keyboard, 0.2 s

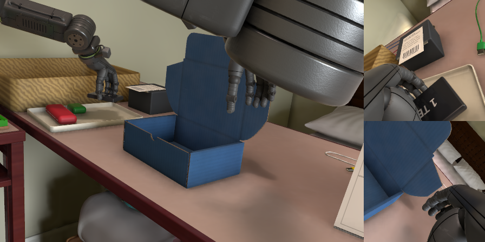R 116 138 643, 0 100 0, 57 0 82, 66, tips 13 0 104, 17 78 105, 3 79 105, -11 79 102, -23 80 90. L -195 248 1093, 4 100 -2, -42 0 -91, 50, tips 13 -8 105, 18 -71 105, 3 -71 105, -11 -71 102, -23 -67 91. Base. Camera 1124, 3 27 96, 100 -10 0

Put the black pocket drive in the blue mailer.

L> r6 x15
